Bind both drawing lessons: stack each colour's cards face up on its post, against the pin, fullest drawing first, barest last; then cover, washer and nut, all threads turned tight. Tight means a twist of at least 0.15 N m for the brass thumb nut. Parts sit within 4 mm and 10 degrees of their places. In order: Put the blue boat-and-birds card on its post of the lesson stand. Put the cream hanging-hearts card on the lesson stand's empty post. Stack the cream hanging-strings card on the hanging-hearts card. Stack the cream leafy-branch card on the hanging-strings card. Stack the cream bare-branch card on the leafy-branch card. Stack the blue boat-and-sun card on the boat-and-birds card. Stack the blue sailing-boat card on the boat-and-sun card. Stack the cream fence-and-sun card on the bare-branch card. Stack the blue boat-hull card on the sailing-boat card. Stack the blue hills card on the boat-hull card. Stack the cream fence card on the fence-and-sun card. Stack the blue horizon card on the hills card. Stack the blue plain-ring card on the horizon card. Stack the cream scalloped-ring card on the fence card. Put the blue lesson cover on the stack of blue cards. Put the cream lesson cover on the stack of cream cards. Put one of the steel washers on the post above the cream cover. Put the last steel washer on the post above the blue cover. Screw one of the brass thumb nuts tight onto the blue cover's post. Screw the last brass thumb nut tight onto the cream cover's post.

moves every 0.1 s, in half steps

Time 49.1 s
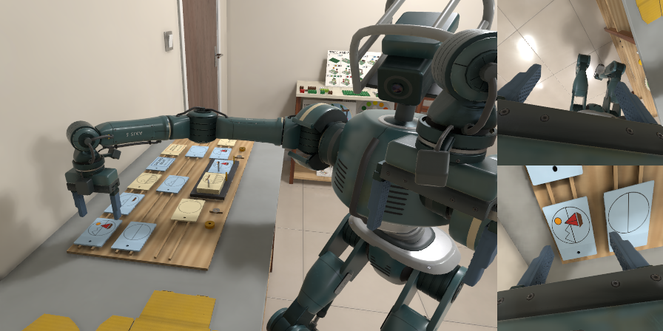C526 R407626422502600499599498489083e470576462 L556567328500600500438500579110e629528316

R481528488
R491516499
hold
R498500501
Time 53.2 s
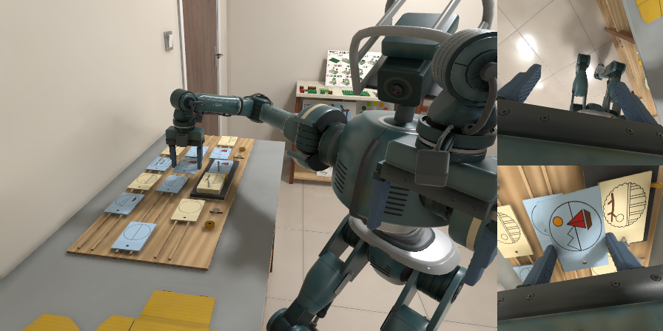C526 R454619488499600499600500490073e510581531 L556566329500600500438500579110e629528316

R561504586e589500540
R561502586e599480536 Le499500498
R561502584e604464528
R559504580e597472520
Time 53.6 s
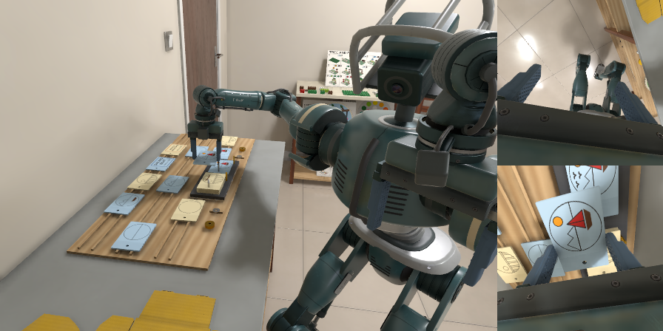C526 R468619506500600500600500490073e531578539 L556567328500600500438500579110e629528316

R555508576500498500500e585492511
R541514560
R525522538
R513520517
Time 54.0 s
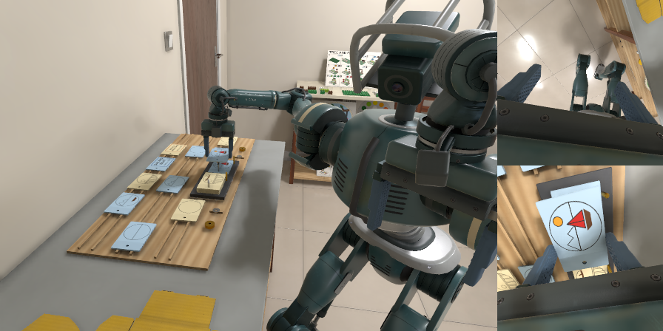C526 R476623517500600499600500491073e546577540 L556567329500600500438500579110e629528316

hold
hold
hold
R501500504
hold
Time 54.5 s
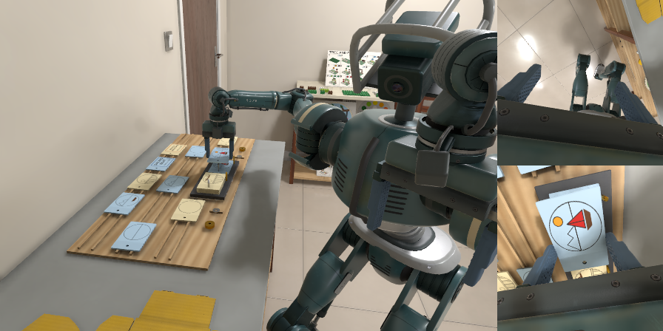C526 R476623518500600500600500491073e547577540 L556567328500600500438500579110e629528315

R501504504
R501510502
R500520500
R500530500
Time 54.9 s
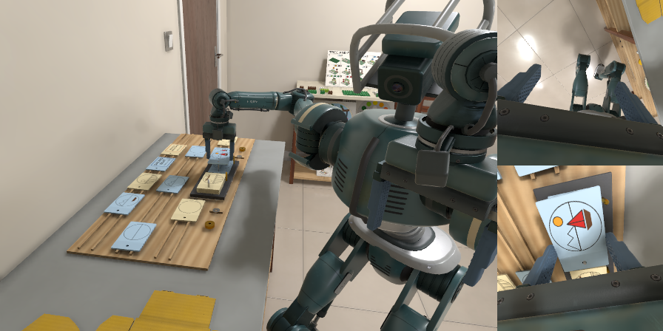C526 R476625518500600500600500491073e548577540 L556567328500600500438500579110e629528315

R500534500
R500536500500502500500e500510500
R500528500500506500500e500510500
R502516499500508500500
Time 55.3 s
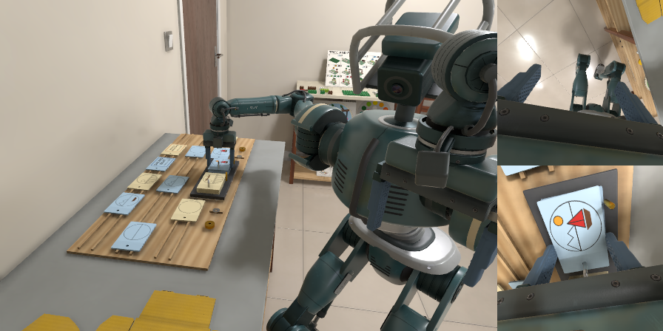C526 R476632518500600500599500490073e548579540 L556567328500600500438500579110e629528316

R502510499500508500500
hold
hold
hold
